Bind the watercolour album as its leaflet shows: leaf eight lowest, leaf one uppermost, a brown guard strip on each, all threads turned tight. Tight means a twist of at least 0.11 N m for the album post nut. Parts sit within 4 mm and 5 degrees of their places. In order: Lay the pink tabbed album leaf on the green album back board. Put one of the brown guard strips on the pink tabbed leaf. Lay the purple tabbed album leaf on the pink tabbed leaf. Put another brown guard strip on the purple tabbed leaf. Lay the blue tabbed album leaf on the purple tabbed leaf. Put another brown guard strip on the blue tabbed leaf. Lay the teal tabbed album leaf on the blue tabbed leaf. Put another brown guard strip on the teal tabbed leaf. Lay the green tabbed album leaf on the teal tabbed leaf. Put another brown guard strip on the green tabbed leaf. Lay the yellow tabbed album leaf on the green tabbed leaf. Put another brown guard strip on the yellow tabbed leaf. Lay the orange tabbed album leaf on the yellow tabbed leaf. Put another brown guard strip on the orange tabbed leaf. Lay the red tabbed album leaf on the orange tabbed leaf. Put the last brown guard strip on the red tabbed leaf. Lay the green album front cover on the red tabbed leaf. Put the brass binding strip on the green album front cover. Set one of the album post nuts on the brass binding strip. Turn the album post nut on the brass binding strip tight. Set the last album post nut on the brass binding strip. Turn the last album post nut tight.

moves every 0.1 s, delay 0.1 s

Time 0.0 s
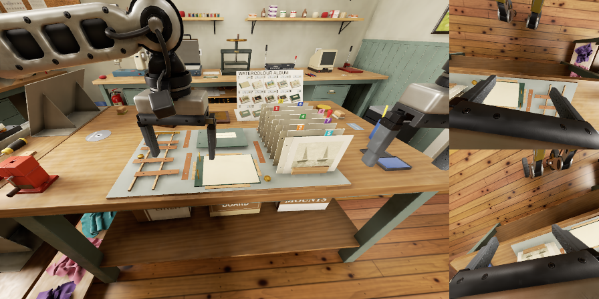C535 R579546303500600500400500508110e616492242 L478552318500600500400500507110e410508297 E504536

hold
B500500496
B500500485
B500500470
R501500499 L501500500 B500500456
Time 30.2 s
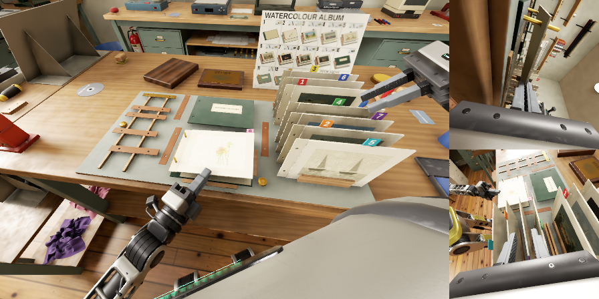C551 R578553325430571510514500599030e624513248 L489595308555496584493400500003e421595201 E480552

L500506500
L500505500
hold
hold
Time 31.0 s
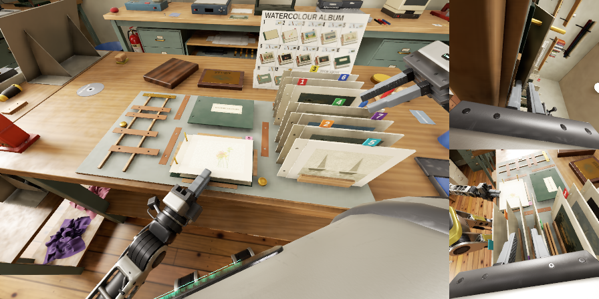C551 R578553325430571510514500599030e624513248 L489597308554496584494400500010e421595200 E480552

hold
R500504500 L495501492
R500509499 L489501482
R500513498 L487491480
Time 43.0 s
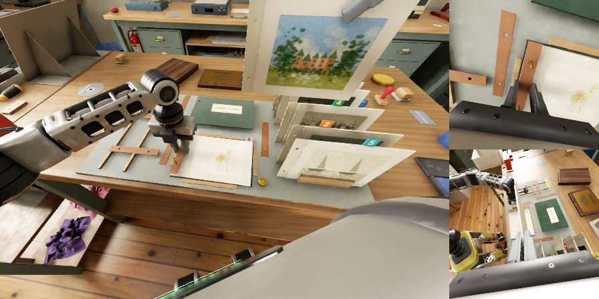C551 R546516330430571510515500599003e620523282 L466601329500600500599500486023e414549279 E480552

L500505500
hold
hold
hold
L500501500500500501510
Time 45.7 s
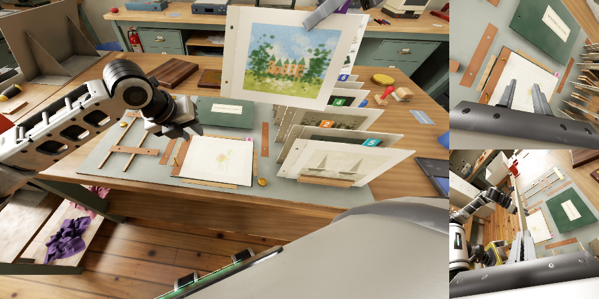C551 R535523341423562485518544588003e607534302 L480582330535586538591459509033e404557269 E480552

R490507510488502503500 L513495502509492488500
R490507510487502504500 L513495501510491488500
R489508510487501504500 L513494501510492487500
R489508508488501503500 L511493501510492487500
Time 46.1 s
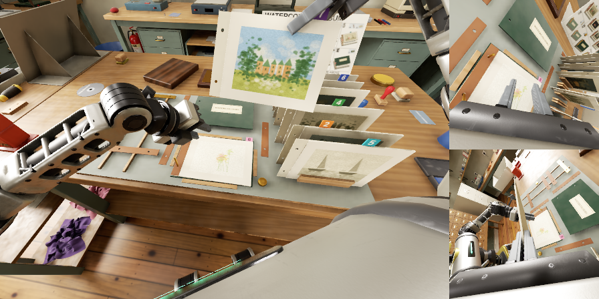C551 R531526346419554476517561577003e602537307 L486580331545571554580441512033e404564264 E480552

R489508507488502503500 L509492499510493486500
R489509506488502503500 L508491497510494486500
R488510505487502503500 L506490495509496485500
R488510504487502503500 L504488493509498484500
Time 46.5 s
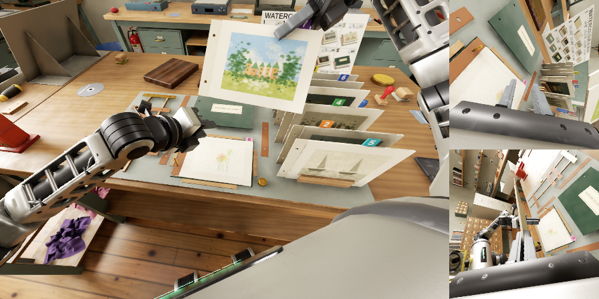C551 R525531349416543468516577562003e598540309 L490575330553549569561422508033e404573255 E480552

R488511504488502503500 L501486492508499484500
R489511504488502503500 L499486490508500484500
R490510504488502503500 L497485489508501484500
R490509503489501503500 L496484488508502484500
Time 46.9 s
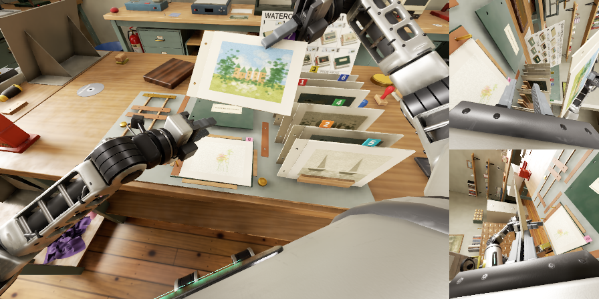C551 R520535351413533463514588546003e596544311 L490569325562526574540408498033e402579243 E480552

R491508503490501503500 L495484487508503484500
R492507503491501502500 L494484487508503484500
R493506503492501502500 L494484487508503484500
R494505502494501502500 L495483487508503484500
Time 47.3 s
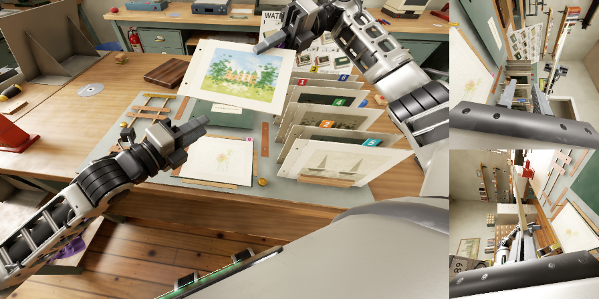C551 R517538352412525460511593534003e593547312 L488563320568504573519403487033e399582232 E480552

R496504501495501501500 L495483488508502484500
R497502501496501501500 L498483492508502485500
R498501501 L508483503507502488500
L518483514504502492500
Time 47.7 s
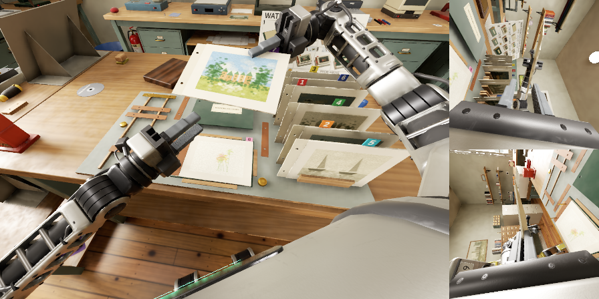C551 R515540353411521460510596528003e592549312 L488554317569477569494404474033e402585229 E480552

L522487520502501496500
L520491520
L516494516
L511496511
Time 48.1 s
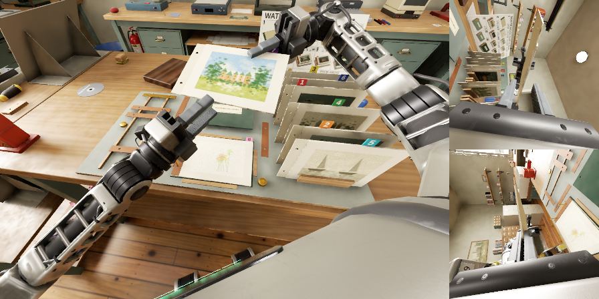C551 R515540353411521460510596528003e592549312 L495550324568473568490405472033e411588239 E480552

hold
L501500501
hold
hold
L500500500500500500467
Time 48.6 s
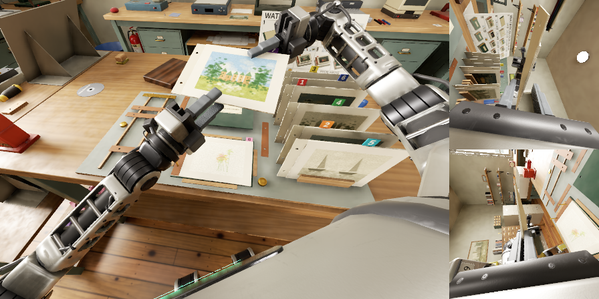C551 R515540353411521460510596528003e592549312 L497549326568473568491404472033e412588240 E480552

hold
hold
hold
hold
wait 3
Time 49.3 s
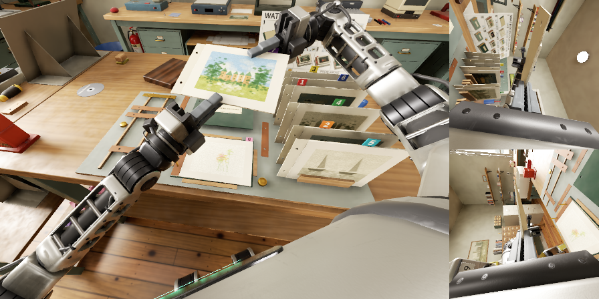C551 R515540353411520460510596527003e592549312 L497549326568473568490404472003e412588240 E480552

hold
hold
R500500500500500500527
hold
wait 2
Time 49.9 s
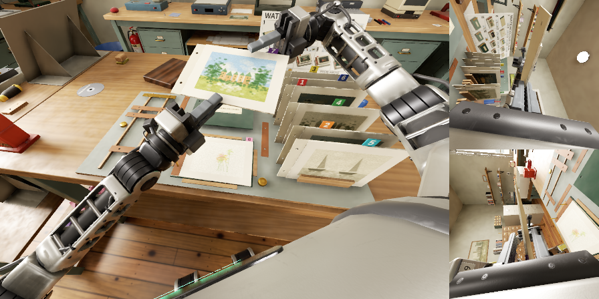C551 R515540353411520460510596527030e592549312 L497549326568474568491404472003e412588240 E480552

R504499502
R514497506
R526494511501499499500
R538493515502499498500
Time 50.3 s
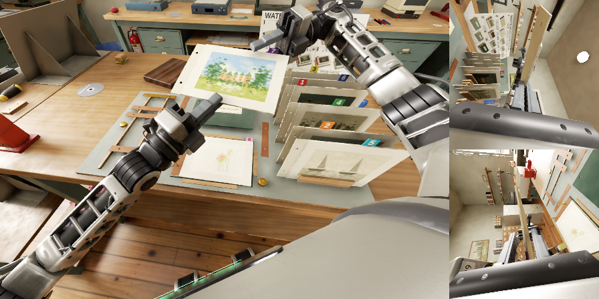C551 R519539355411521460510596527030e592547312 L497549326568474568491404472003e412588240 E480552

R544494516504498496500 L500501499
R544499512509496493500 L499505496498499500500
R540503507512495490500 L497509493497498500500
R532504504511496491500e503481502 L497510493497498499500
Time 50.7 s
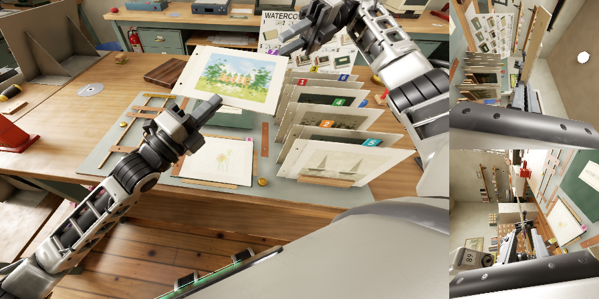C551 R538538361414531459516592537030e591539314 L497551325568475569491404475003e413590237 E480552

R525504503509496492500e506477499 L497510493497498499500
R522504503508497493500e510470497 L498509493498498500500
R523503503509497493500e509467496 L497511492497498500500e502501492
R526504504511496493500e506469496 L496514489496497500500e507509478
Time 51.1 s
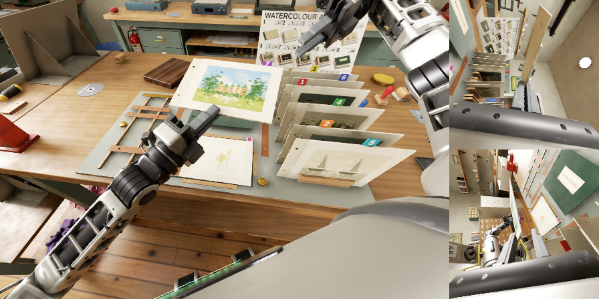C551 R549539362421547460524583550030e595527313 L496555322565478572491403478003e414592231 E480552

R528505505512496493500e504474496 L494517487495496500500e513512470
R528505505514496494500e505483495 L494520485494496500500e512509468
R526505505516496494500 L494523484493496500500e509506466
R520505506518496496500 L494523483493495500500e510504466
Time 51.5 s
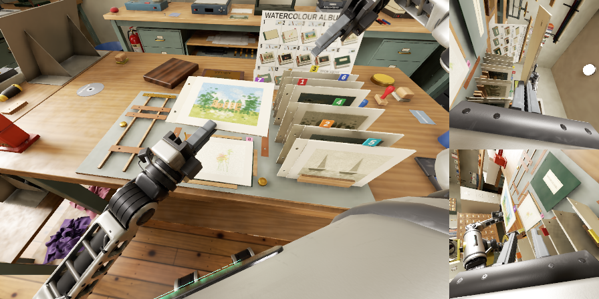C551 R561541364429561466527569568030e597519311 L493563316561485578493401487003e419596217 E480552

R515505506518496498500 L494523483493495500500e509502467
R511504506518496499500 L494522485494496499500e508501470
R508504506519496500500 L496522488495497499500e506499475
R507504505519497501500 L497520492497498500500e504498482
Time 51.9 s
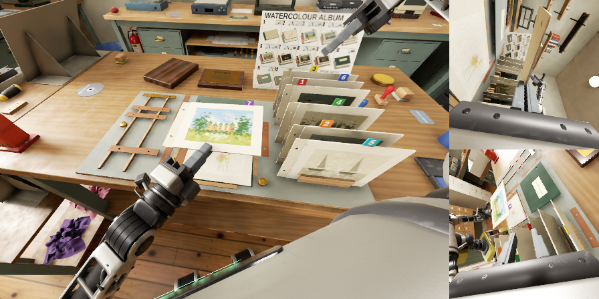C551 R568542367432571481524546585030e603519306 L491574309556493583493400497003e422596204 E480552

R507503505518497502500 L498519495498499500500
R507503505518496502500 L499518497499499500500
R507504505518496501500 L499516498
R511506504517496501500 L500513499
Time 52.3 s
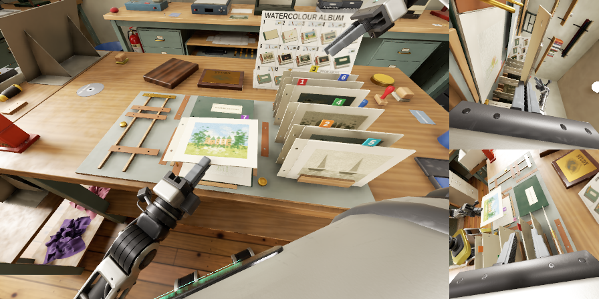C551 R571544369431573500518517597030e609522299 L490583307554496584493400499003e423596199 E480552

R515508503516497501500 L500511500
R520513501511498501500 L500509500
R524517499505499501500 L500507500
R522516498
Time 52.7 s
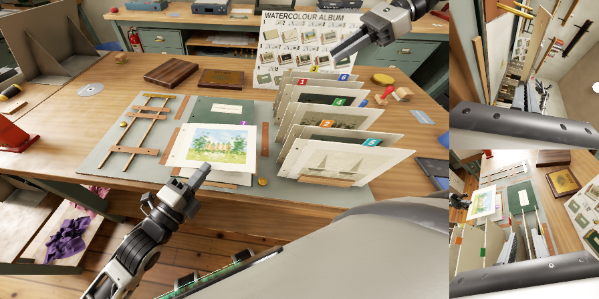C551 R578549370430571509514501599030e614524294 L490587306554496584493400499003e422595199 E480552

R516512498
R508506499500500500500 L500500500500500500500
hold
hold
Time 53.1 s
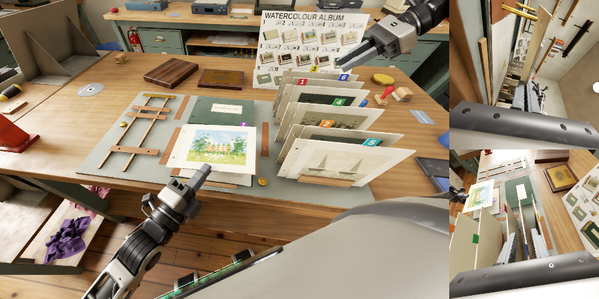C551 R584553369430571510514500599030e614525293 L490587307554496584493400500003e422595199 E480552

R500500500
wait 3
L500500501
L500502502
L499503502
L499502502
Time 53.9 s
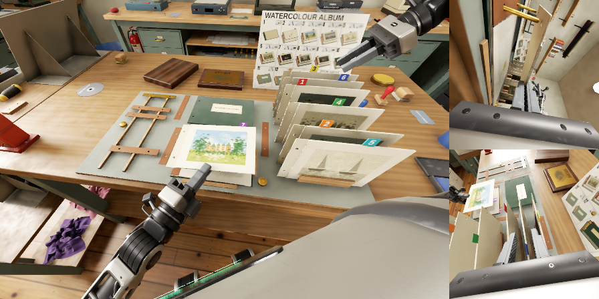C551 R584553369430571510514500599030e614525293 L489588307554496584493400500003e422595200 E480552

L499503501
L500503501500500500500
L500503501
L500503500
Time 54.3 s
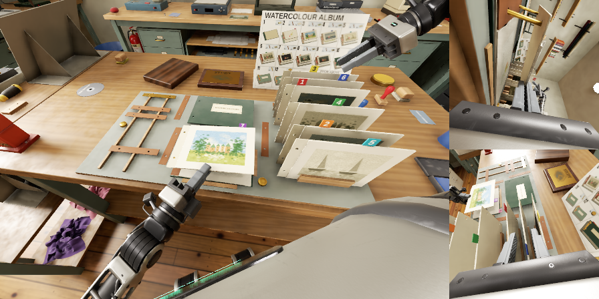C551 R584553369430571510514500599030e614525293 L489590308554496584493400500003e422595200 E480552

hold
L500501500500500500500
hold
hold
L500504500
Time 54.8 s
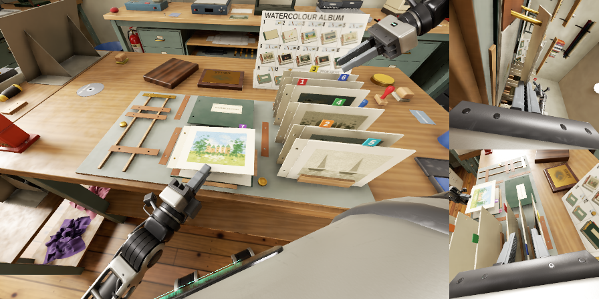C551 R584553369430571510514500599030e614525293 L489590308554497584493400500003e421595200 E480552

L499509500
L499512500
L500513500
L500511500
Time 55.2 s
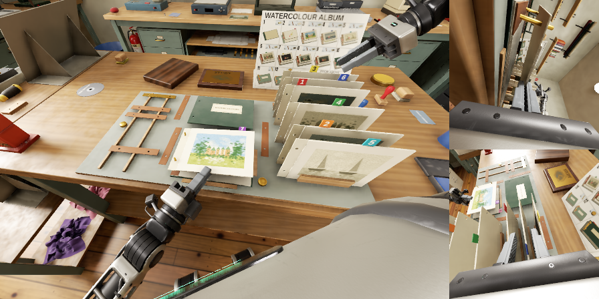C551 R584553369430571510514500599030e614525293 L489594308554496584493400500003e421595200 E480552

L500508500
L500504500
hold
hold
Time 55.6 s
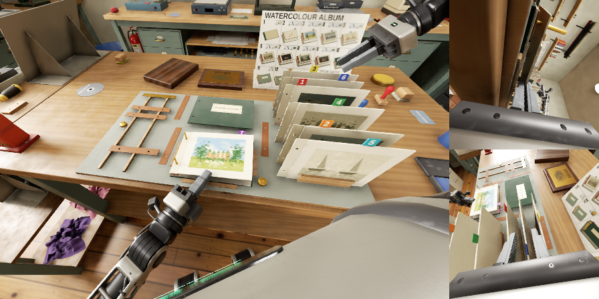C551 R584553369430571510514500599030e614525293 L489597308554497584493400500003e421595200 E480552

L500500500500500500510
L500500500500500500507
hold
hold
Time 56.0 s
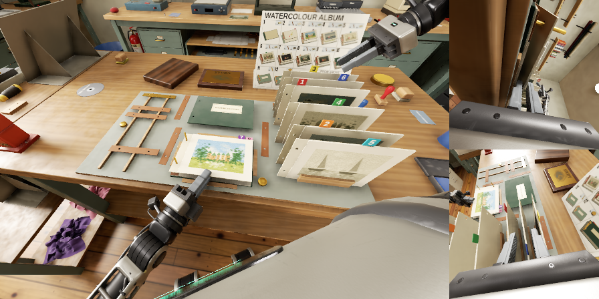C551 R584553369430571510514500599030e614525293 L489597308554497584493400500010e421595200 E480552

R500503499 L496500494
R500508498 L490500484
R500513498 L487491480
R500516498 L488476483
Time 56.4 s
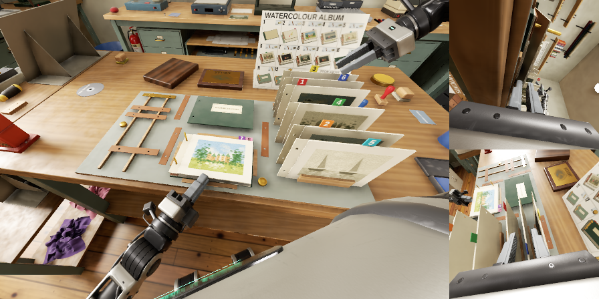C551 R584557369430571510514500599030e615526292 L485594301554497584493400500010e418592195 E480552

R500518499 L486470496496501501500
R500519500 L479474515490503503500
R500518501 L473481528486504505500e458486541
R499515500 L470489532484505506500e454477549
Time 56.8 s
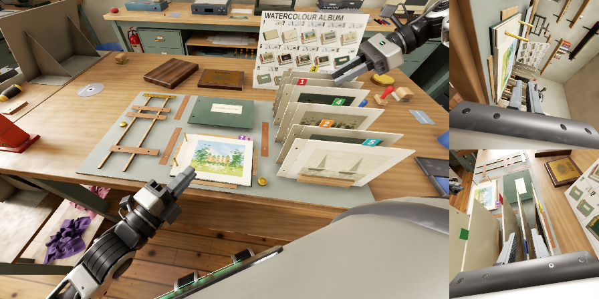C551 R584564368430571510514500599030e615527291 L477585307557510582498401514010e405587203 E480552

R500512500 L469493532484505506500e453466551
R500509500 L467495533483505506500e457458550
R500506500 L466494533483504506500e465456545
R500503500 L466493532483504506500e476459540
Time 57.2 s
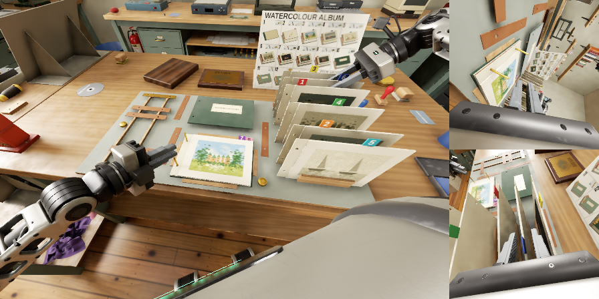C551 R584568368430571510514500599030e615527291 L460582323560539570510409541010e387570224 E480552

L468492531483504507500e487468536
L469493528484504507500
L472495524484502507500
L474497519483500507500
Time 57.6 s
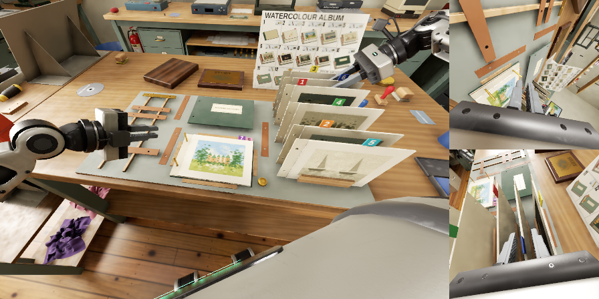C551 R584569368430571510514500599030e615527291 L448580334558558557520422559010e384559239 E480552

L476500513483498508500
L479502508484496509500
L482504504485495510500
L484506499486494511500
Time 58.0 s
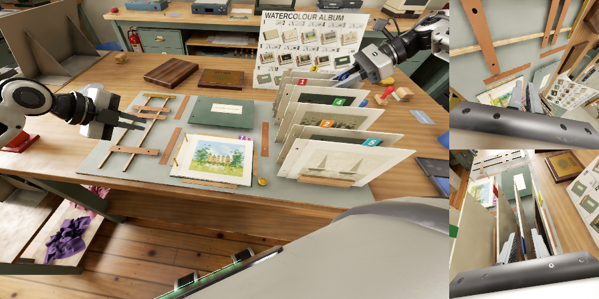C551 R584569368430571510514500599030e615527291 L438581338545580540526445579010e385552250 E480552

L486506496487493511500
L486506495487492511500
L487507495487492511500
L487507495487492511500
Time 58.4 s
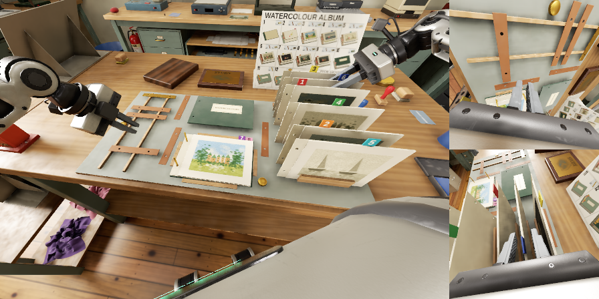C551 R584569368430571510514500599030e615527291 L432584336526593527524466591010e387547256 E480552

L487506494487493511500
L487505494487493510500
L487505494487493510500
L488505495488493510500
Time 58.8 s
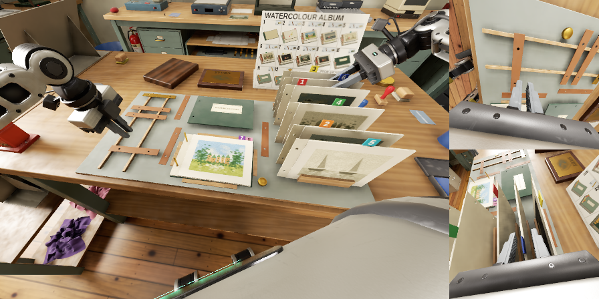C551 R584569368430571510514500599030e615527291 L427586333511599512518486597010e391543262 E480552

L490509496490494509500
L493517496492496506500
L495521497495497504500
L498520499
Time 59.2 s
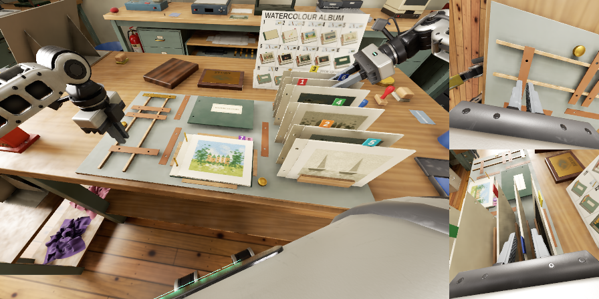C551 R584569368430571510514500599030e615527291 L423592332500600500511500599010e394544266 E480552

L500514500
hold
hold
hold
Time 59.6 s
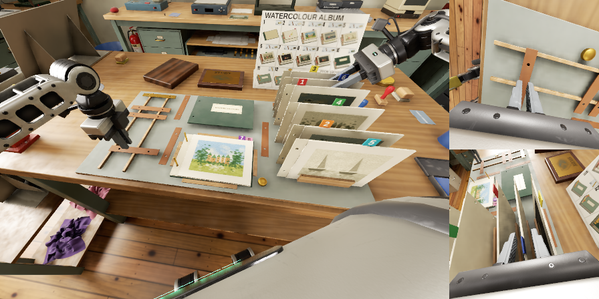C551 R584569368430571510514500599030e615527291 L423596332500600500511500599010e394545266 E480552

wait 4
L500500500500500500524
hold
hold
hold
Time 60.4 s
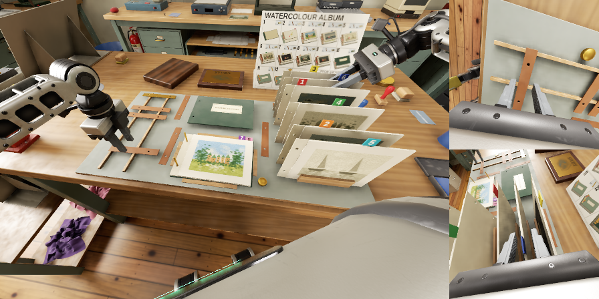C551 R584569368430571510514500599030e615527291 L423596332500600500511500599034e394545266 E480552

L500503500
L500507500
L500510500
L500512500
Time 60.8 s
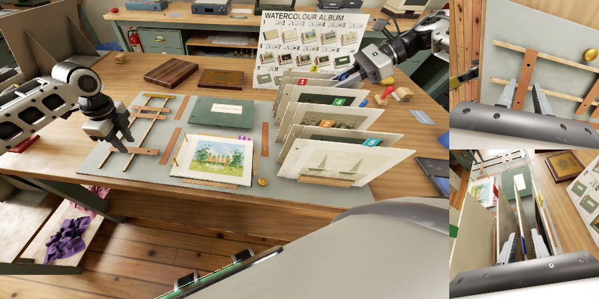C551 R584569368430571510514500599030e615527291 L423599332500600500511500599034e395546265 E480552

L500511500
L500509500
L500506500
hold
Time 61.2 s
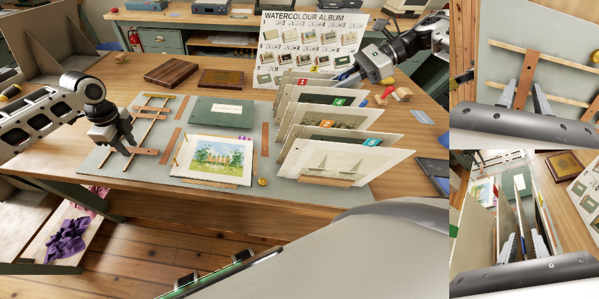C551 R584569368430571510514500599030e615527291 L423602332500600500511500599034e395548265 E480552

hold
hold
R500500500500500500470 L500500500500500500466
hold
hold
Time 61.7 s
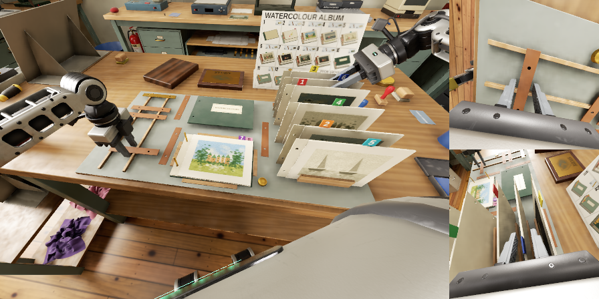C551 R584569368430571510514500599003e615527291 L423602332500600500511500599034e395548265 E480552

hold
hold
hold
R500498500 L500495500
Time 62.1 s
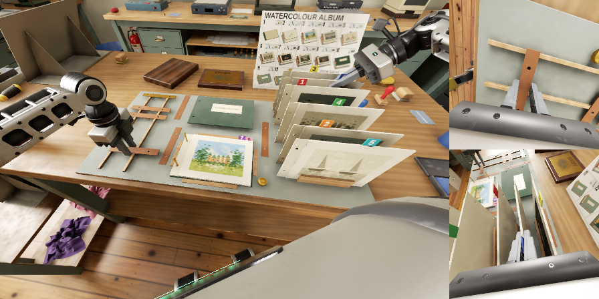C551 R584569368430571510514500599004e615527291 L423602331500600500511500599023e395548265 E480552

R500494500 L500487500e498491502
R500489500 L502478501500502500500
R500485500 L504472500500506500500
R500481500 L508476500500511500500
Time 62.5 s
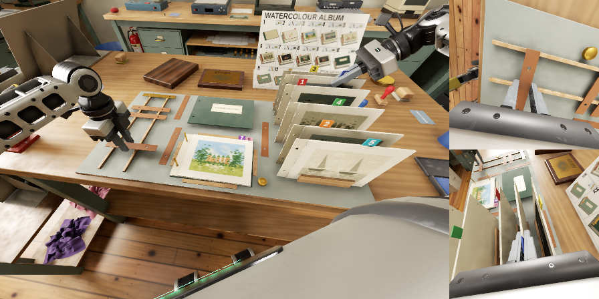C551 R584563368430571510514500599004e615527291 L424592332500600500517500598023e394544266 E480552

R499477500 L512487500500514500500
R496475501 L515495501500517500500
R491474502 L514498501500518500500
R486475501 L514498500500517500500
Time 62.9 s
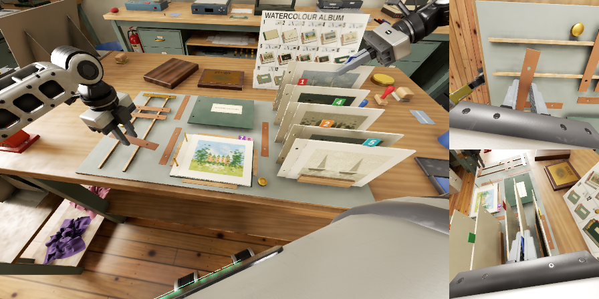C551 R581552369430571510514500599004e614525292 L431590332500600500542500591023e396542268 E480552

R483476502 L515497500500517500500
R481476502 L515497500500518500500
R481476503 L514497500500518500500
R481477503 L514497501500517500500
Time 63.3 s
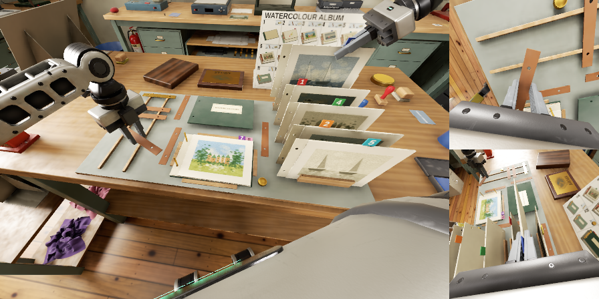C551 R574543370430571510514500599004e613524295 L437589332500600500562500578023e399542271 E480552

R481477502 L514497501500517500500
R481476502e494491505 L514497500500517500500
R481476502 L514497500500517500500
R482477503 L515497500500518499500
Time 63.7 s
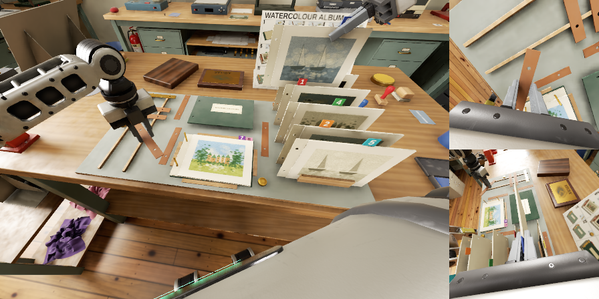C551 R566533371430571510514500599004e610520299 L443587332500600500581500559023e402541273 E480552

R483479503 L515498501500518499500
R484480502 L514498501500517500500
R485481502 L514497500500517500500e507495506
R487483502 L514496500500517500500e507494506
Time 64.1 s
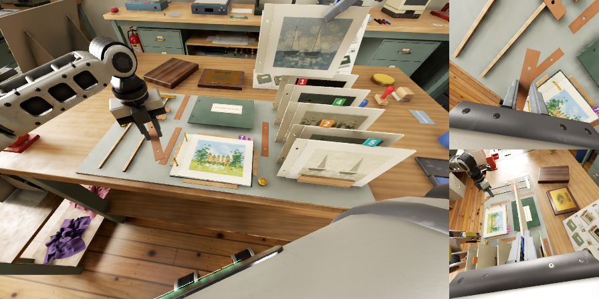C551 R558523372430571509514500599004e606517303 L450586332500600500595500532023e405540276 E480552

R489485502 L515497501500517500500e508496506
R490487501 L515498500500518500500
R491489501 L514497500500518500500
R492490501 L514497500500516500500
